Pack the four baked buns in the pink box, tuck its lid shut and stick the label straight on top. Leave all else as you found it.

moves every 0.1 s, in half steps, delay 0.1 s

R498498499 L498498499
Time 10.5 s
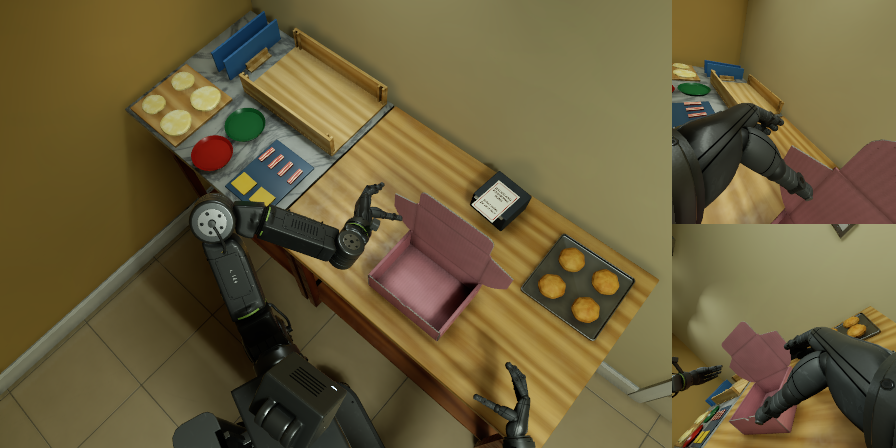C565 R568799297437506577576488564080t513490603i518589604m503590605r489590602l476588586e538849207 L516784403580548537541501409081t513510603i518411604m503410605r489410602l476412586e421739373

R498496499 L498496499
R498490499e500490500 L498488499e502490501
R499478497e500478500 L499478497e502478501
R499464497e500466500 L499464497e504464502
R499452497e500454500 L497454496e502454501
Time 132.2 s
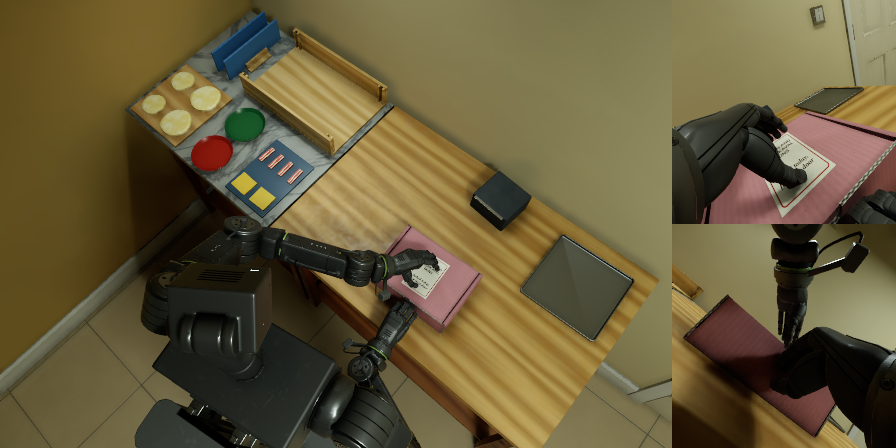C565 R523834350546562564535421550014t513526605i517552605m503552605r490553602l476555592e525800246 L537820367551585486423538448056t513495605i518426605m503427605r490426603l477426592e425784381

Lt498510498
Lt498509499
Rm500505501 Lt498507499
L499502502t498506499
L503492521t498505499
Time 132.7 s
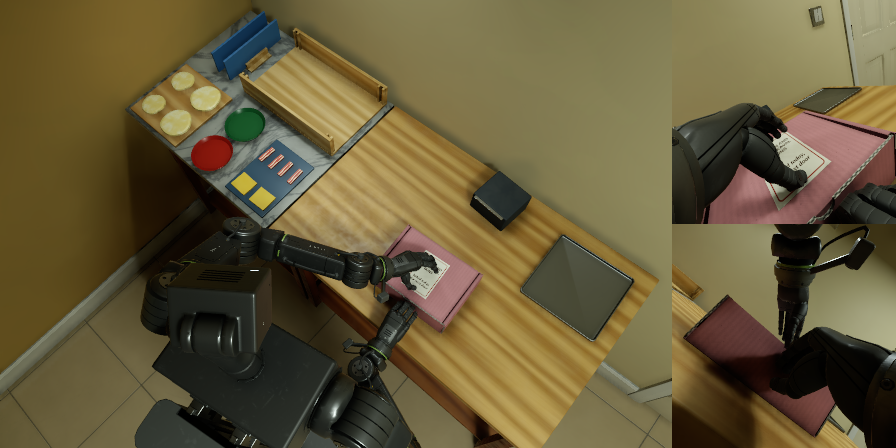C565 R523834350546562564536421550014t513526605i517552605m503552605r490553602l476555592e525800246 L537820366551585486423537448057t514496604i518426605m503427605r490426603l477426592e424784380

L510478547t498504499
L528476580t497503499
L543480599t499497501e539446530
Rm501500501 L548496594t500495502
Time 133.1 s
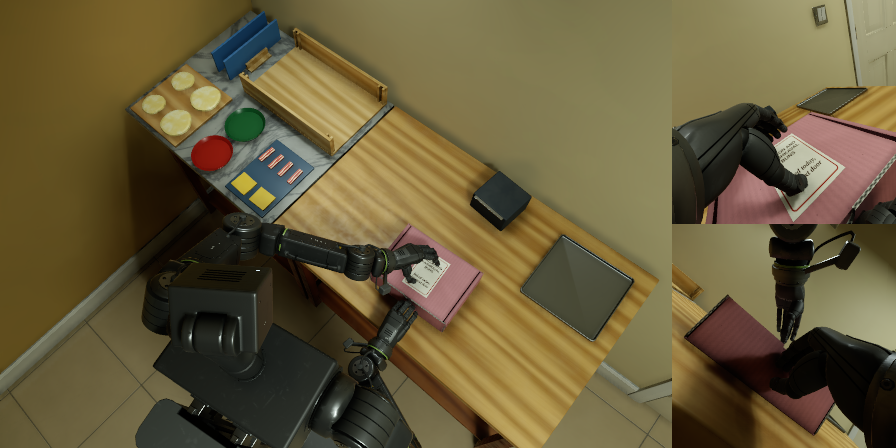C565 R523834350546562564536421550016t513526605i517552605m503556606r490553602l476555592e525800246 L540818374551585486423537448061t512500603i518426605m503427605r490426603l477426592e427779384

L538510576t501495502
Rm500499500 L516516536
Rm500498499 L492514503
L473510473
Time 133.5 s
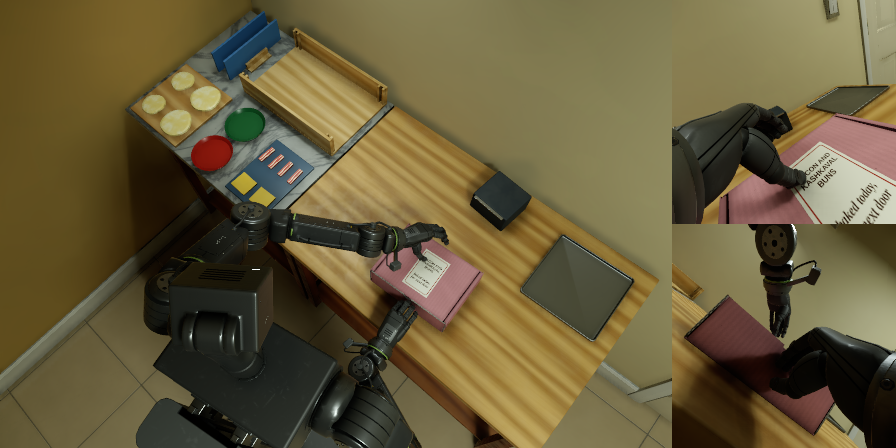C565 R523834350546562564536421550015t513526605i517552605m504555607r490553602l476555592e525800246 L545819385551585486423538448057t512496605i518426605m503427605r490426603l477426592e432775385

Rm500498499 L463508458
L459506451
L456506448t499505499
L456504448t499507499e461524492
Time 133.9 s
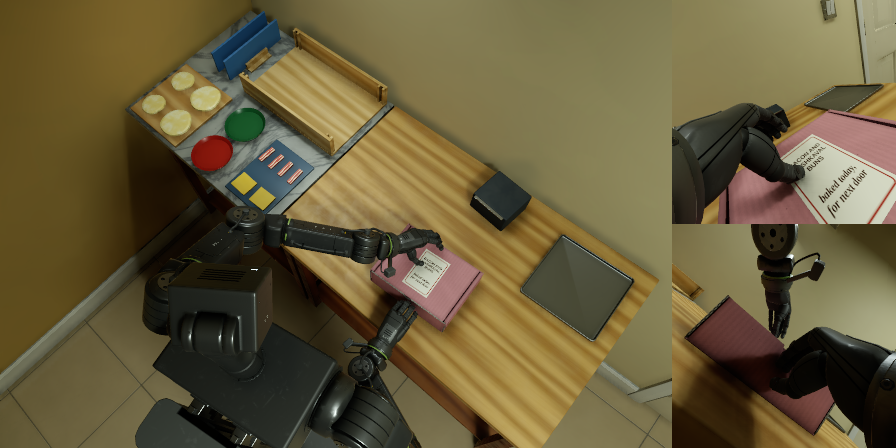C565 R523834350546562564536421550014t513526605i517552605m504553605r490553602l476555592e525800246 L541820380551585486423538448051t513490605i518426605m503427605r490426603l477426592e427779384

L459502451t499508499
L475492459t499508500
L500484473t499508500
L544478497t499507500
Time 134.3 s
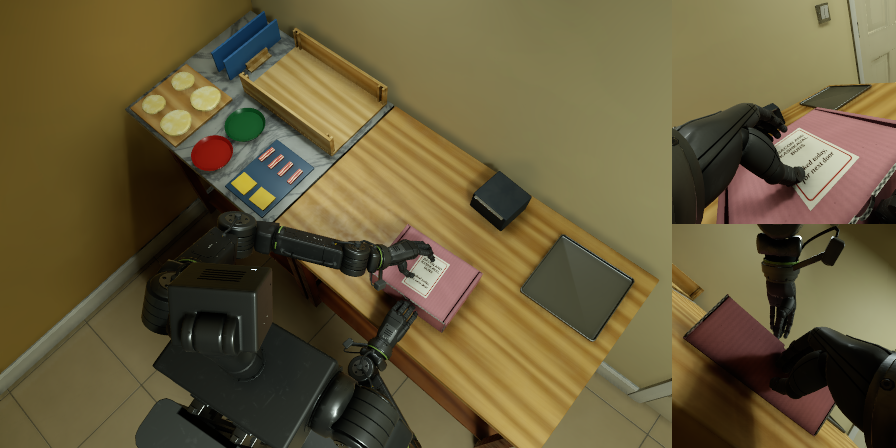C565 R523834350546562564536421550014t513526605i517552605m504553605r490553602l476555592e525800246 L535820373551585486424538448054t513494604i518426605m503427605r490426603l477426592e421782383

L584480519t500501500
L606488534t500497500
L605496535
L573508524t500497500
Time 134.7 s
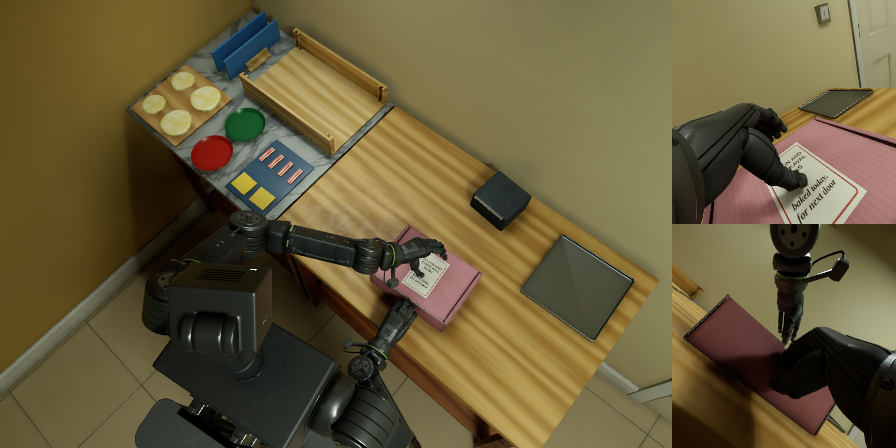C565 R523834350546562564536421550014t513526605i517552605m504553605r490553602l476555592e525800246 L545818374551585486423537448059t512498604i518426605m503427605r490426603l477426592e431780382

Rm499500500 L534518508e540494482
L497518488
L475510470
L463506458
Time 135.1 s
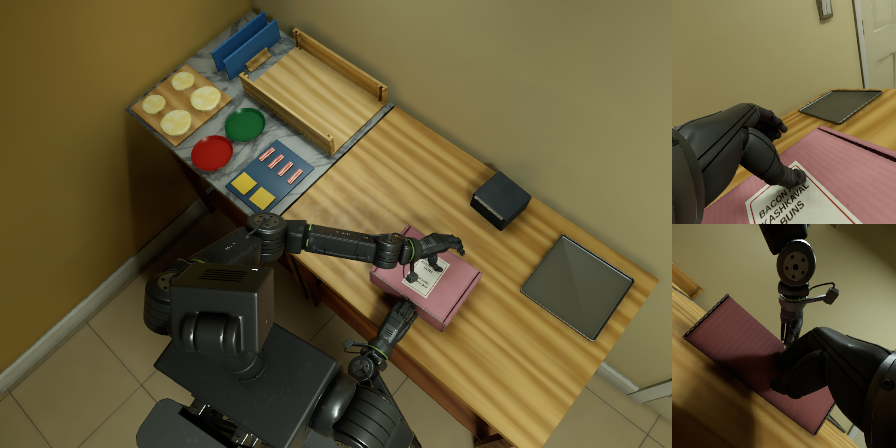C565 R523834350546562564536421550014t513526605i517552605m503553605r490553602l476555592e525800246 L555820377551585486423538448055t512495604i518426605m503427605r490426603l477426592e440778379

L458506453t500503500
L457504450t500504500
L455504451t500506500
L457504450
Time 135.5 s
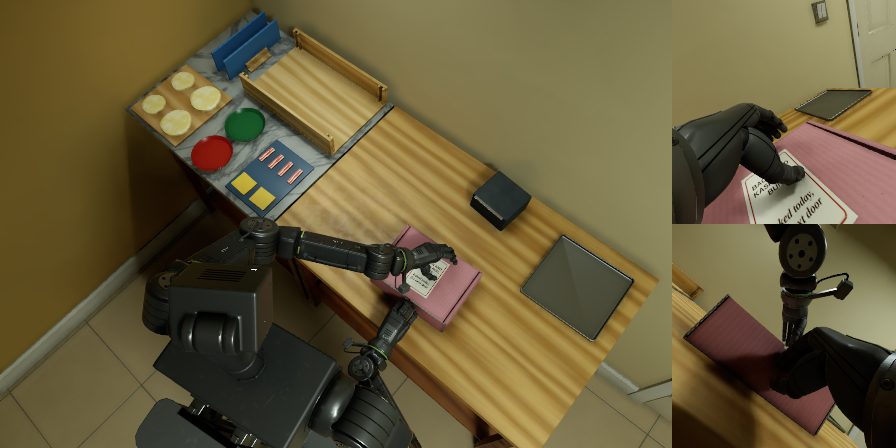C565 R523834350546562564536421550014t513526605i517552605m503553605r490553602l476555592e525800246 L549820370551585486423538448052t513491604i518426605m503427605r490426603l477426592e435782378

L459504456t499507500e470520494
Rm501500500 L471504468
Lt498508500
hold
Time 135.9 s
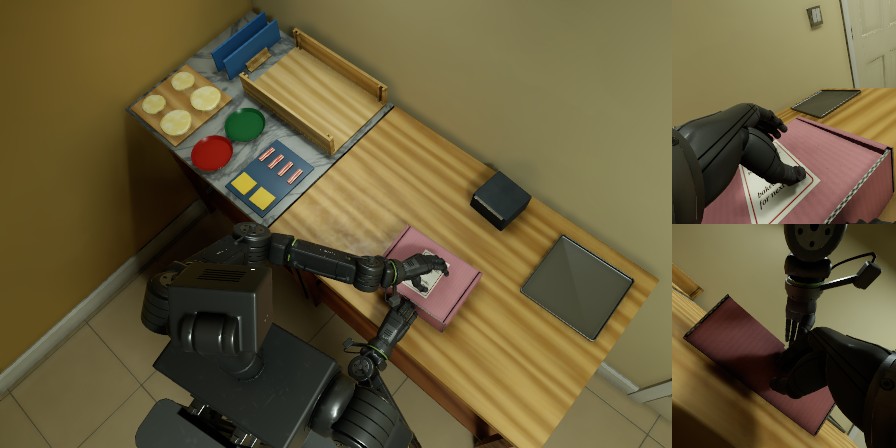C565 R523834350546562564536421550014t513526605i517552605m503552605r490553602l476555592e525800246 L543820363551585486424538448053t514492604i518426605m503427605r490426603l477426592e430786377

Lt498509500
hold
Rm499500500 L497504496t498510499
R494492490t500495500i500506500m499507500r500505500l500505500 L495490497t497515498i500495500m500495500r500495500l499495498
R485480471t500489500i500512500m500512500r500511500l500510500 L489466499t497519497i500493500m500493500r500493500l500494498
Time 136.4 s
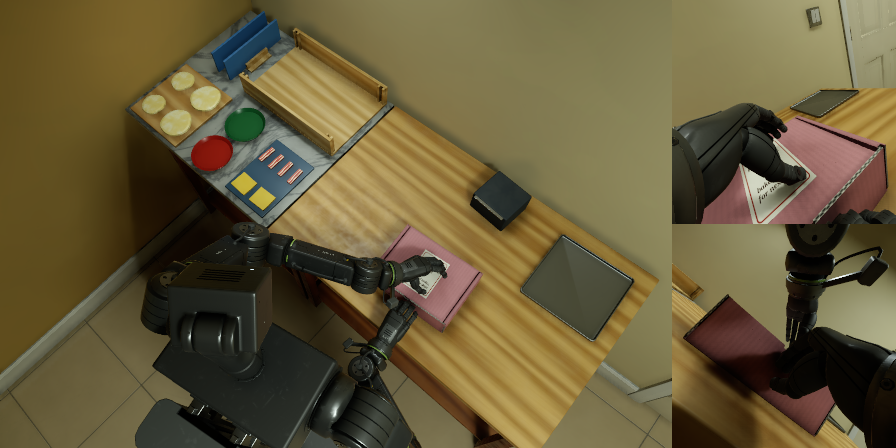C565 R523834350546562564536421550014t513526605i517552605m504552605r490553602l476555592e525800246 L542820362551585486423538448054t514493605i518426605m503427605r490426603l477426592e429786377

R499464451499498502500t500484500i500516500m500514500r500516500l500514500 L466448510501498498500t497518497l500494498
R531450440500496504500t500482500i500518500m500515500l501515500 L432444525500494496500t500504499l500495498
R567442435501496507500t500482500i500518500m500517500r500517500l501514498 L399452540501492494500t501494501e401488539
R590438435500496509500i500512500m500513500r500513500l501509498 L379462548501490494500t502492502m500499500e378486536
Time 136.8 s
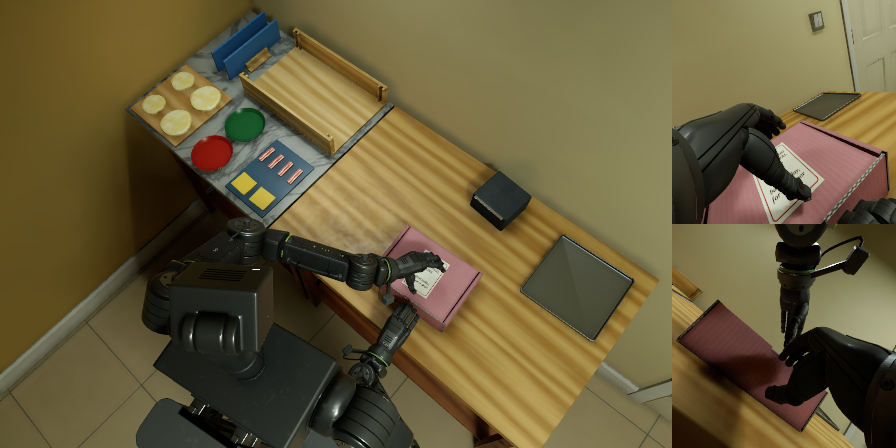C565 R523830344545562564536422551045t513511605i518569605m503567605r490568602l476570592e528796240 L538814364552584487424538447078t511511602i518420605m503420605r490420603l477420590e425784380

R600436435500496509500l500506498 L368468552502490492500t501494501e365482530
R605436435500496509500m500503500 L366470553502492492500
R605436435500496509500 L364470552502492492500
R605438435500498509500 L364470552501492494500
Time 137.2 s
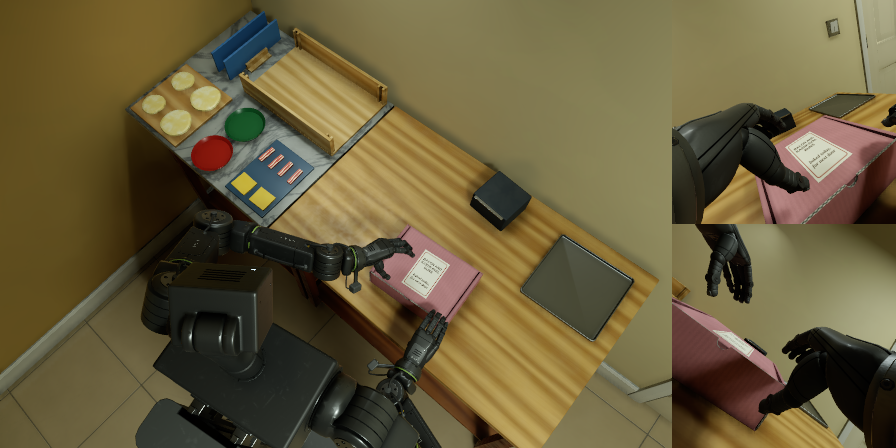C565 R539820333539565565539424552069t513498605i518580605m503580605r490581602l477580590e544779231 L518808372556582490429542443070t513502604i518419605m503419605r490420603l477419589e404782385

R595442442500498509500 L374474548501492494500
R582452451 L394478540502492496500e390456493
R557464465500498504500 L423484530502494496500
R534480481 L456490517
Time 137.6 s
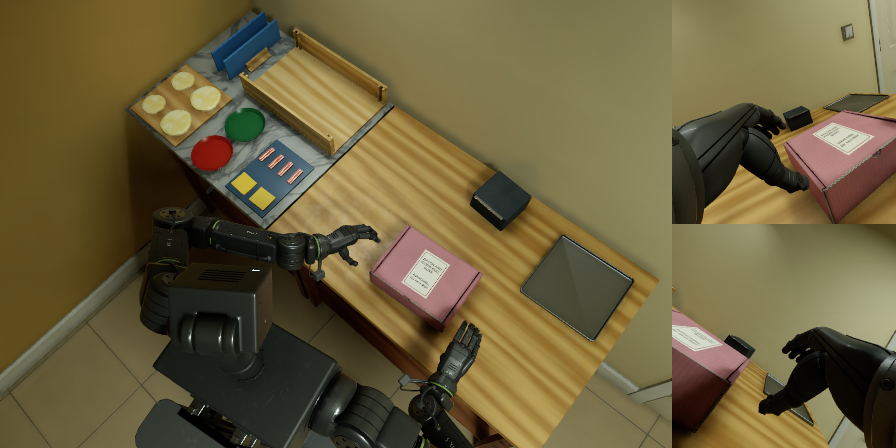C565 R555811324534567566542426553070t512498605i518580605m503581605r490581602l477580590e559753229 L498804380559580494433545440070t513502604i518419605m503419605r490420603l477419589e382776385

hold
L493498501
hold
R499498497
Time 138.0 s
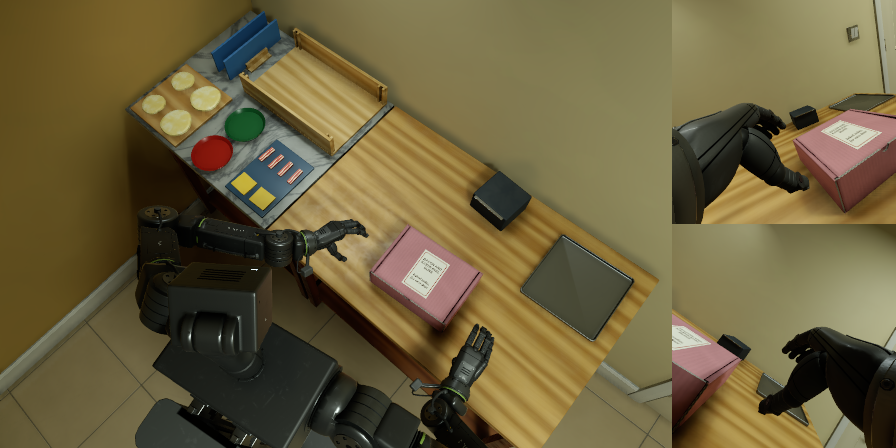C565 R559808322533567566542427554070t512498605i518580605m503581605r490581602l477580590e562746231 L493803382560580495434545440070t513502604i518419605m503419605r490420603l477419589e377773384

hold
hold
hold
hold
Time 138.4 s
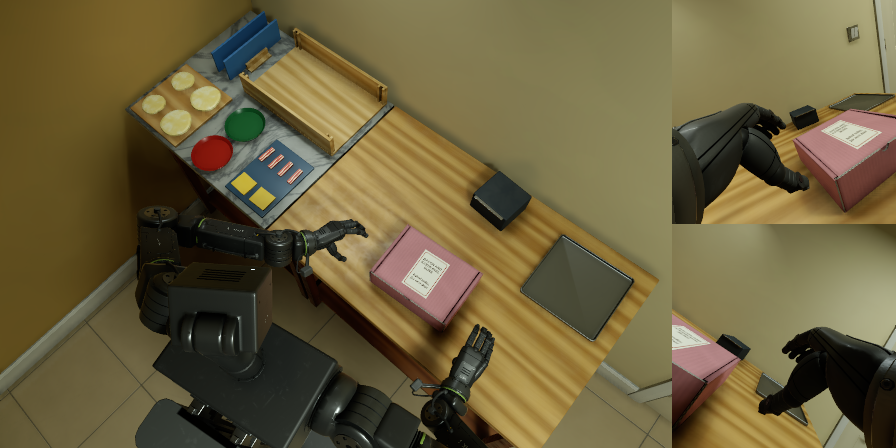C565 R559808321533567566542427554070t512498605i518580605m503581605r490581602l477580590e562746231 L493803382560580495434545440070t513502604i518419605m503419605r490420603l477419589e377773384

R496498498
hold
hold
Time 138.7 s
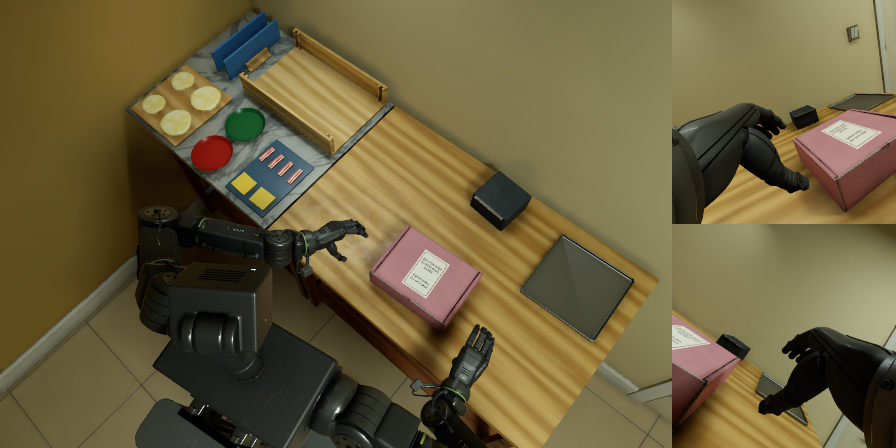C565 R559808321533567566542427553070t512498605i518580605m503581605r490581602l477580590e562746231 L493803382560580495434545440070t513502604i518419605m503419605r490420603l477419589e377773384

hold
hold
hold
hold
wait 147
done
